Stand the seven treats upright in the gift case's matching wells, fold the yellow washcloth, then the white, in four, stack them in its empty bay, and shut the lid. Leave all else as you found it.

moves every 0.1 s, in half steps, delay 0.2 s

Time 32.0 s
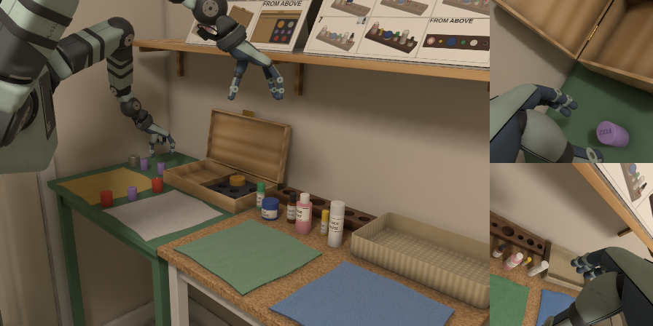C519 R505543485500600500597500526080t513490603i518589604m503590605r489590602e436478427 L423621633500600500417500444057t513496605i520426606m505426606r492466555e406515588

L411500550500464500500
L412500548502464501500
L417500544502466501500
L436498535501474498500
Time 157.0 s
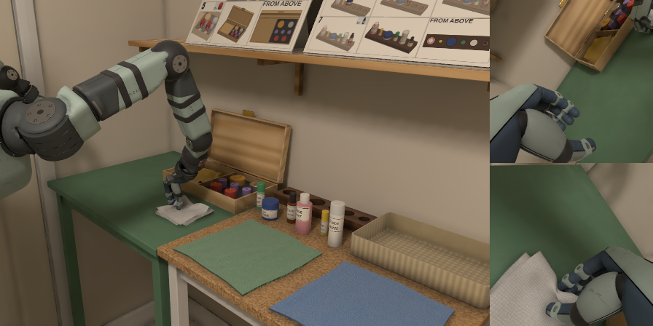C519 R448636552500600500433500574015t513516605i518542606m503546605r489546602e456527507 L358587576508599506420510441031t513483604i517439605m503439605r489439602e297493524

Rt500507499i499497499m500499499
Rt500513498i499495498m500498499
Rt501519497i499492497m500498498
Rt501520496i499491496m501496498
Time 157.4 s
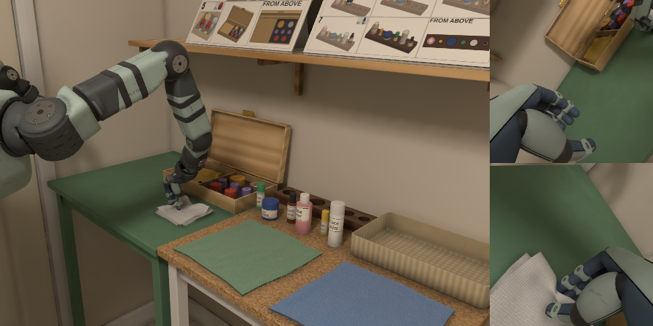C519 R448636552500600500433500574011t513516605i518539605m503540606r489539603e456527507 L358587576508599506420510441031t513483604i517439605m503439605r489439602e297493524

hold
R501502496t501516496m501496499
R504486491500504500500
R510464485500510500500i496495498
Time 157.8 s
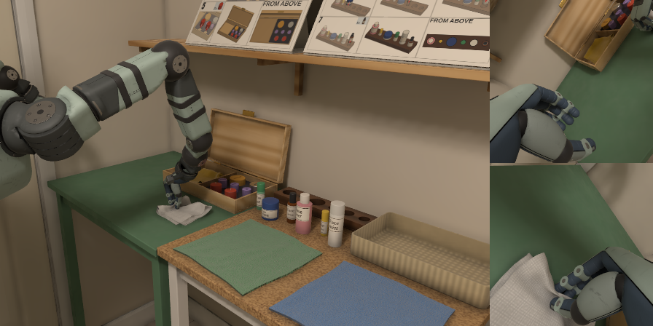C519 R448636552500600500433500574002t512523604i520536604m504539604r489539602e456527507 L358587576508599506420510441031t513483604i517439605m503439605r489439602e297493524

R515432479500516500500m500495498
R517406476500520500500t502515495i497494497
R517394480500522500500
R513402489500526500500i500493497
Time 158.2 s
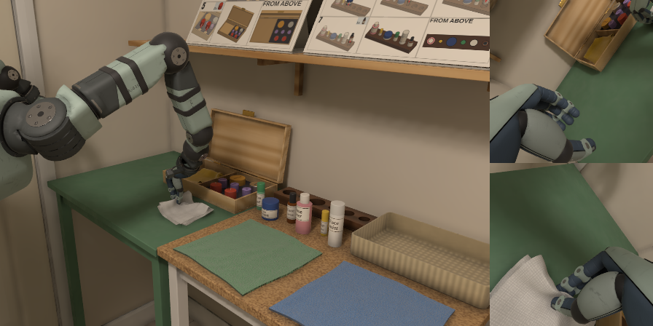C519 R450629550500600500438500578001t512524604i517537604m504539605r489539602e456520502 L358587576508599506420510441031t513483604i517439605m503439605r489439602e297493524

R505432503500532500500
R497466515500536500500e480474483
R490486525500536500500
R488492528500536500500
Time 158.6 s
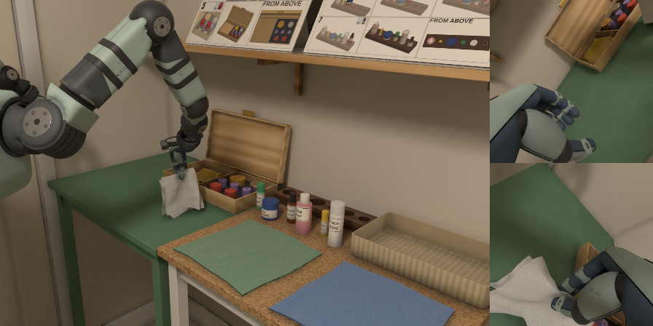C519 R453610548500600501455500589001t511524604i516536603m504538605r489539602e450505491 L358586576508599506420510441031t513483604i517439605m503439605r489439602e297493524

R485494531500536500500
R481496533500536500500
R480498535500536500500
R482498536500536500500
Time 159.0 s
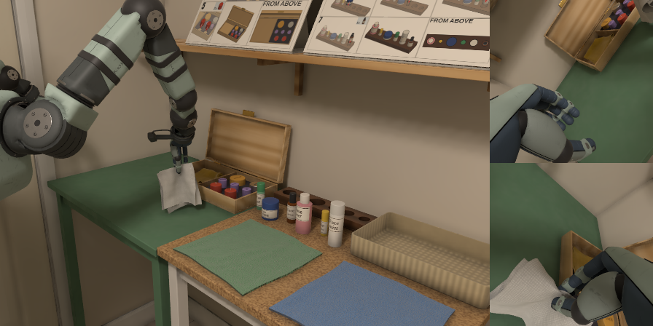C519 R451608554500600500480500598001t511524604i516537603m504538605r489539602e445502493 L358587576508599506420510441031t513483604i517439605m503439605r489439602e297493524

R483498537500536500500
R483498537500536500500
R482498536500538500500
R482498536500538500500
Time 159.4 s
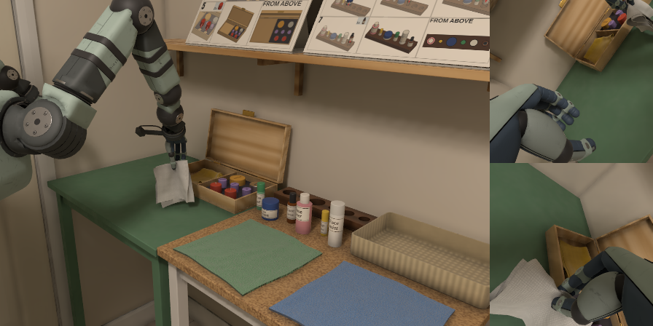C519 R448608562500600500506500600001t511524604i516537603m504538605r489539602e438501499 L358587576508599506420510441031t513483604i517439605m503439605r489439602e297493524

R482498536500538500500
R483498534500536500500
R483500534500536500500
R485498536500538500500
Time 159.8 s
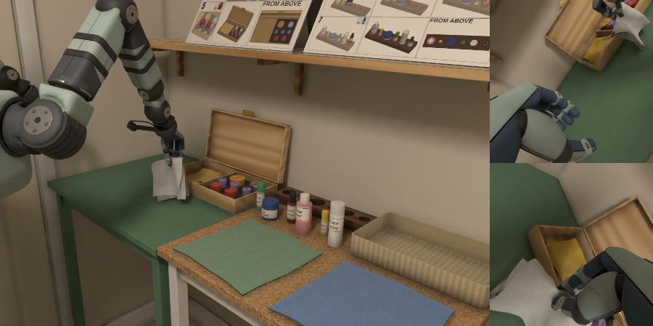C519 R445607570500600500533500594001t511524604i516537603m504538605r489539602e427501507 L358587576508599506420510441031t513483604i517439605m503439605r489439602e297493524

R485498536500538500500
R484498533501534498500
R487498525501528498500
R490498517500520500500
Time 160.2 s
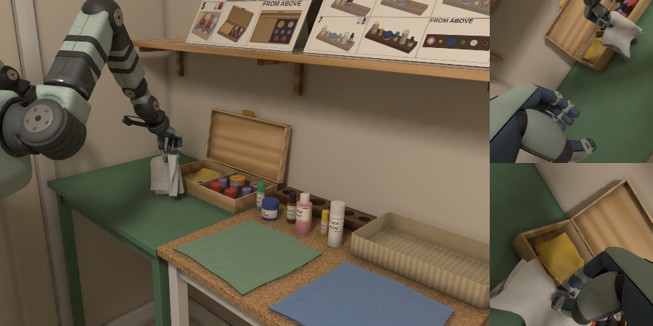C519 R442608578499600500557501582001t511524604i516537603m504538605r489539602e417504514 L358587576508599506420510441031t513483604i517439605m503439605r489439602e297493524

R494498508
hold
hold
hold
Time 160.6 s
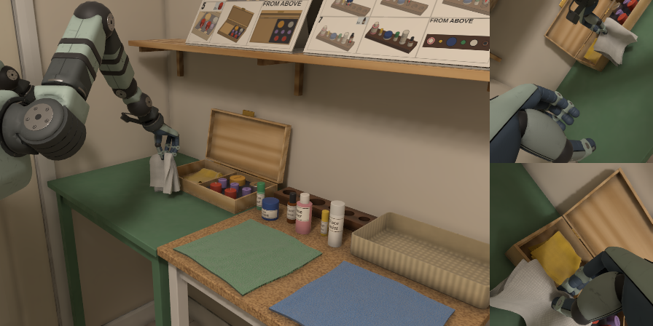C519 R439607583500600500569500573001t511524604i516537603m504538605r489539602e412506518 L358587576508599506420510441031t513483604i517439605m503439605r489439602e297493524

hold
hold
hold
hold
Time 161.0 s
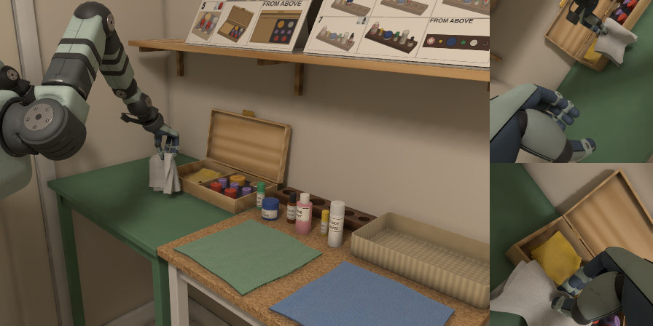C519 R440607582500600500568500573001t511524604i516537603m504538605r489539602e412506518 L358587576508599506420510441031t513483604i517439605m503439605r489439602e297493524

hold
hold
R513510509503502500500
R525522523505502496500
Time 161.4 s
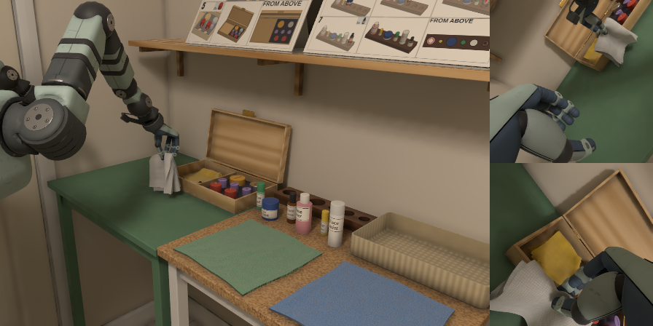C519 R440607582500600500568500573001t511524604i516537603m504538605r489539602e412506518 L358587576508599506420510441031t513483604i517439605m503439605r489439602e297493524

R539534538506500495500
R546540545506500495500
R551542546507500493500
R548540546507500493500
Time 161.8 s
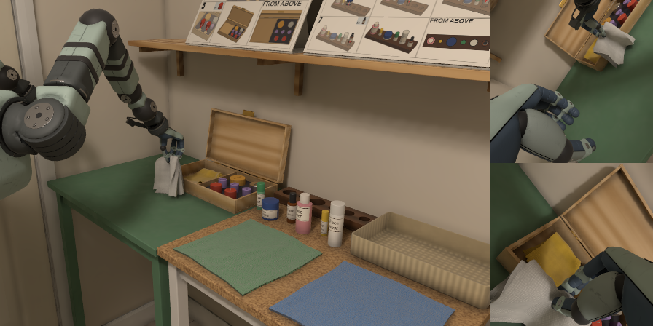C519 R444612587502600502569497572001t511524604i516537603m504538605r489539602e414512522 L358587576508599506420510441031t513483604i517439605m503439605r489439602e297493524

R544534541507500493500
R539530538510500493500
R539526538511500491500
R539522535509500491500
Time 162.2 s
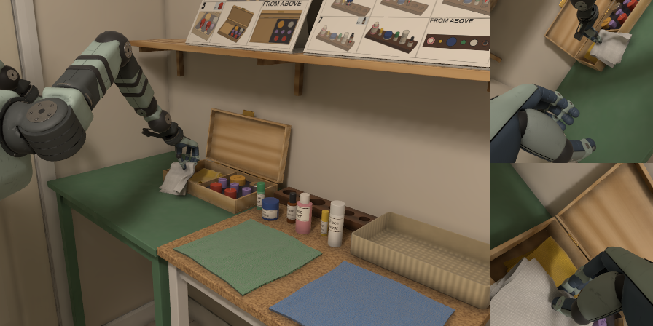C519 R455620597507600507568490572001t511524604i516537603m504538605r489539602e418524529 L358587576508599506420510441031t513483604i517439605m503439605r489439602e297493524

R536518533507502493500
R532514530507502493500
R532512528507500493500
R532510528506500495500
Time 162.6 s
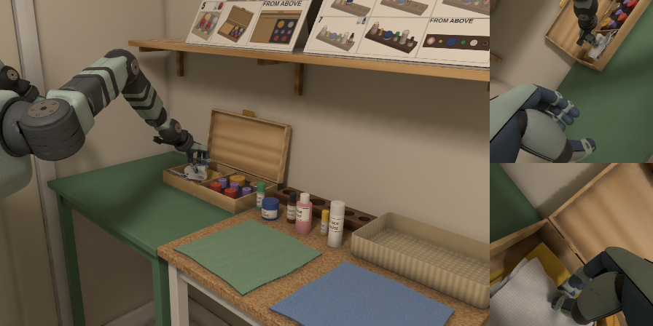C519 R463626606512598513568482571001t511524604i516537603m504538605r489539602e421535533 L358587576508599506420510441031t513483604i517439605m503439605r489439602e297493524

R529510525508500496500
R524508522506500495500
R514504512
hold
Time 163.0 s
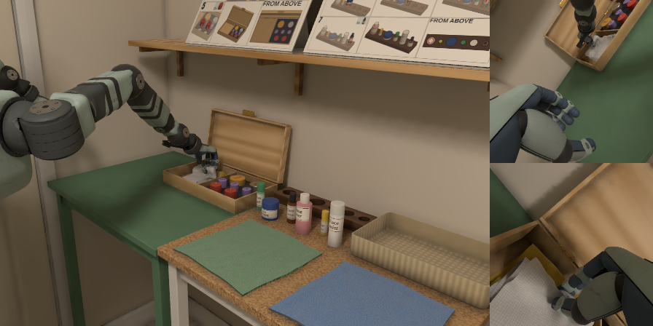C519 R470628612516597517567476570001t511524604i516537603m504538605r489539602e424544534 L358587576508599506420510441031t513483604i517439605m503439605r489439602e297492524

hold
hold
hold
hold
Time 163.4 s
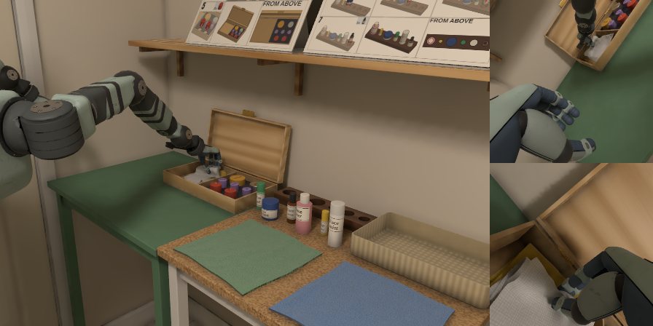C519 R472629614518597518567474570001t511524604i516537603m504538605r489539602e424547535 L358587576508599506420510441031t513483604i517439605m503439605r489439602e297492524

hold
R497498498
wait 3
R500496497t503514497i501495498m499498499r500501500
Rt502507498i501506501m499507500r500508500
R500494497t501499500i501517502m499517500r500516501
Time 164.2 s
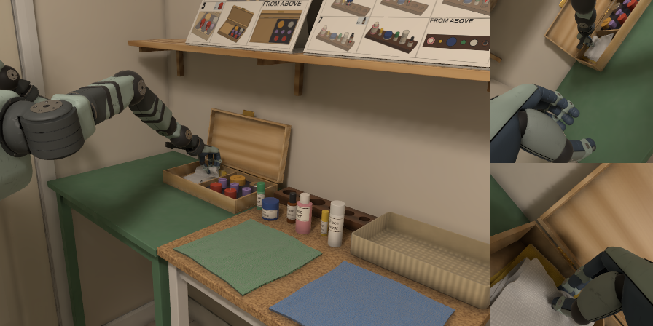C519 R472629614518597518567474570001t511524604i516537603m504538605r489539602e424547535 L358587576508599506420510441031t513483604i517439605m503439605r489439602e297493524

Rt501495500i500520502m500521501r500515500
R500494497t501493501i500519500m500515500r501510499
R500494497i500510500m500507500r500508499
R498488499t500498500m500501499r500505500
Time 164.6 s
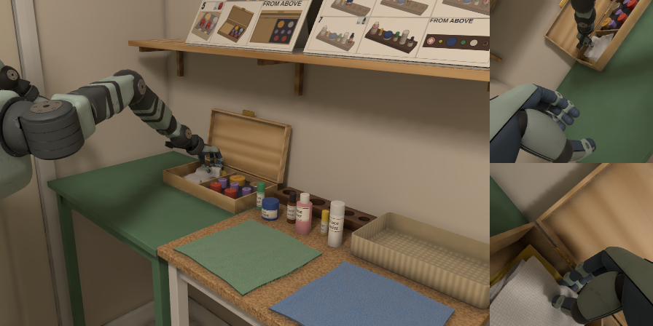C519 R472629614518597518567474570013t512525604i518549606m503552605r489552603e424546535 L358587576508599506420510441031t513483604i517439605m503439605r489439602e297492524

R497480498
R493468493
R492456487t500503500i500497499m500499500r500498500
R503436475506500495500t500502500m500500501r500497500
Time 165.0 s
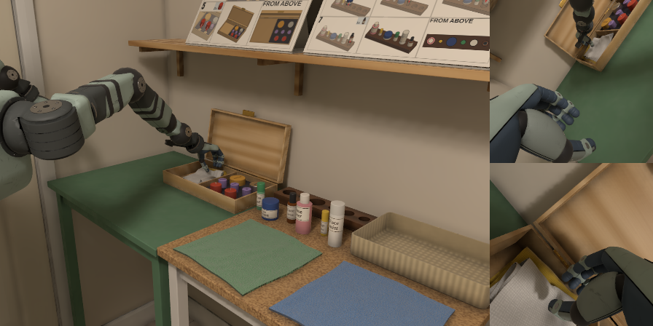C519 R472626614518597519567474570026t513520604i518559606m503559605r489559602e424544534 L358587576508599506420510441031t513483604i517439605m503439605r489439602e297492524

R518422461511500491500t500506499i500495499m500499500
R535416451515502486500t500501500i500499500m500498500
R546420449517502483500t500503499i500499500
R550424450518502481500t501507498i500497499m500497499
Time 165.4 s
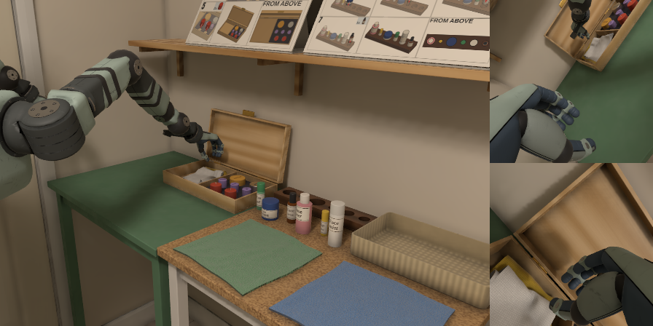C519 R473614610521595523566469569022t513523604i518556605m503558605r489556602e423532531 L358587576508599506420510441031t513483604i517439605m503439605r489439602e297492524

R550426450518502481500t500499500i500501500m500499500
R551424448519502479500t500502500i500498500m500499500
R552424451521502481500t500506499i500496500m500498500
R555428468517502483500t500497501i500501500m500500501
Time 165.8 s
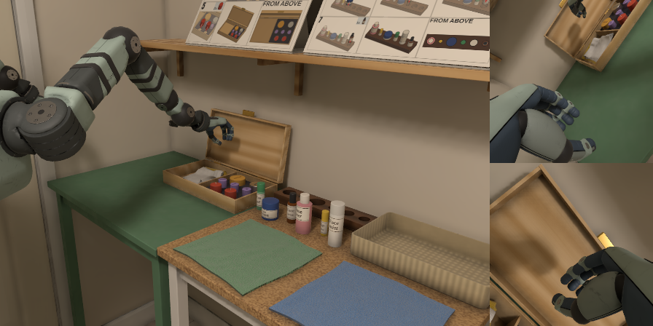C519 R483598599534588534562452563014t513528603i518553604m503556605r489556602e425519524 L358587576508599506420510441031t513483604i517439605m503439605r489439602e297493524

R560436488514502488500
R562452517509502491500i500504501m500501500
R560464540
R549476542
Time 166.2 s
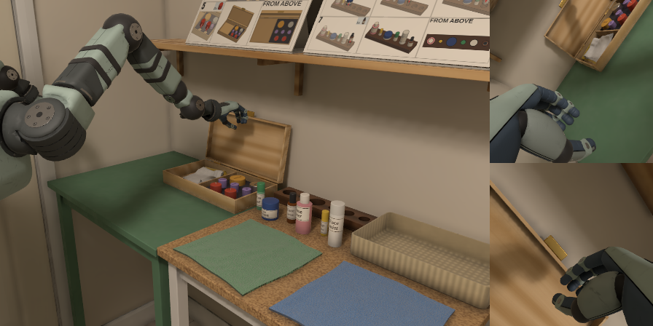C519 R496582593544578544556437555016t513526604i518554605m503555606r489556602e428513518 L358587576508599506420510441031t513483604i517439605m503439605r489439602e297493524

R532484530
R515490513
hold
R497496498
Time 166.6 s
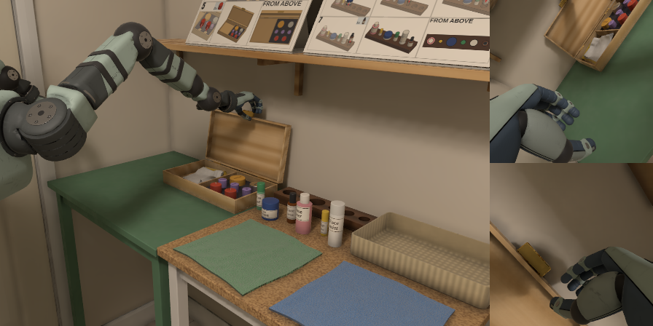C519 R506577601546577545555436554020t513523604i518556606m503556605r489556602e433518520 L358587576508599506420510441031t513483604i517439605m503439605r489439602e297493524

hold
hold
hold
R500512503
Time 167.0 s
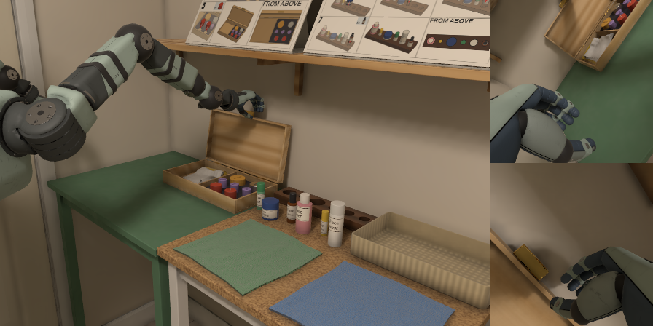C519 R507577601546576545555436554020t513523604i518556606m503556605r489556602e433518520 L358587576508599506420510441031t513483604i517439605m503439605r489439602e297493524

R501524506
R499526504
R496520499
R495512494
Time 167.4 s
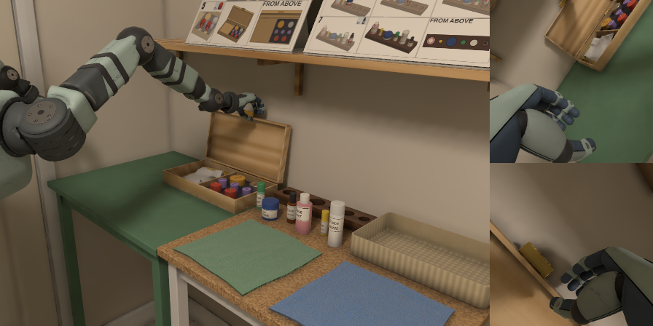C519 R507579602546577545555436554020t513523604i518556606m503556605r489556602e434521521 L358587576508599506420510441031t513483604i517439605m503439605r489439602e297493524

R491504489
R482498480
R472496470
R464496465i500498499m500498500
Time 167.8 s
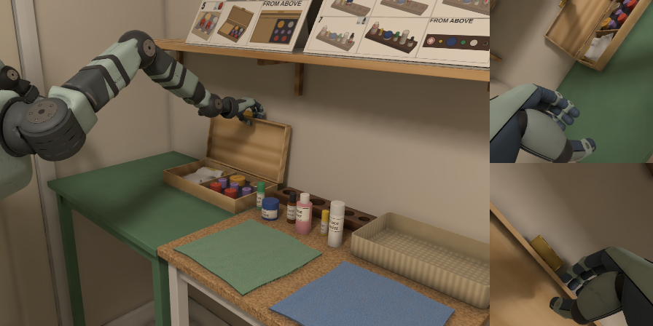C519 R507582602546576545554435554021t513523604i518557606m503557605r489556602e434522522 L358587576508599506420510441031t513483604i517439605m503439605r489439602e297493524

R462498463m500497500
R469498471
R481492482m500496499
R488476499
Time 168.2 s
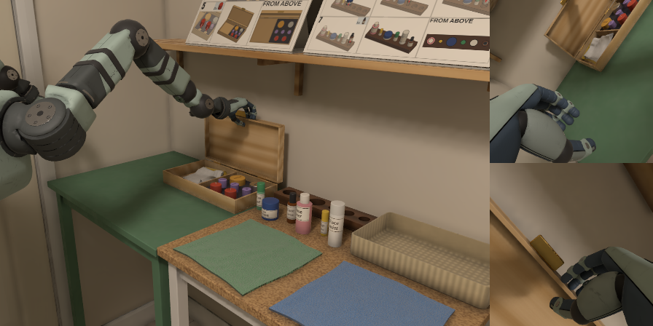C519 R500581595546576545554435553021t513523604i518556605m503558606r489556602e430515519 L358587576508599506420510441031t513483604i517439605m503439605r489439602e297493524

R488462516m500499499
R478466538i500501500m500501500
R469480551
R476492537
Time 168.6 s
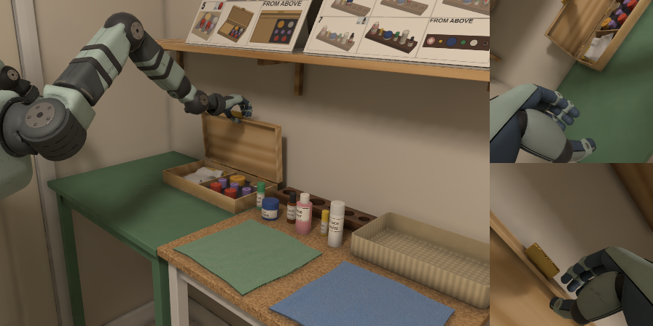C519 R497578595546576545555435553019t513523604i518555605m503554605r489556602e428512518 L358587576508599506420510441031t513483604i517439605m503439605r489439602e297493524

R491496513m500501500
R498498499
hold
hold
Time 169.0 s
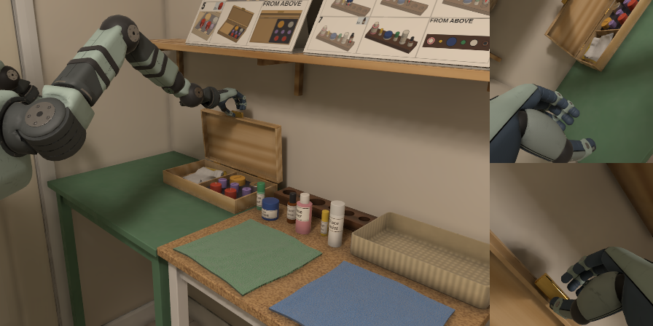C519 R493575603546577545555436554020t513523604i518556605m503555605r489556602e425513520 L358587577508599506420510441031t513483604i517439605m503439605r489439602e297493524

hold
R499514504
R497526505
R481522489
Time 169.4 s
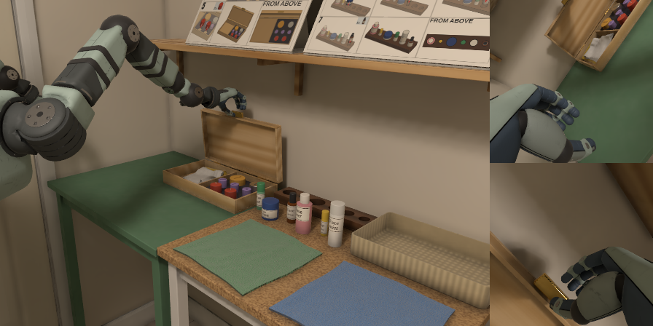C519 R493575603546576545555436554020t513523604i518556605m503556605r489556602e425513520 L358587576508599506420510441031t513483604i517439605m503439605r489439602e297493524

R464510467t500499500m500501500r500501500e477486498
R457502457e471478492
R460502457500500500500
R461508462
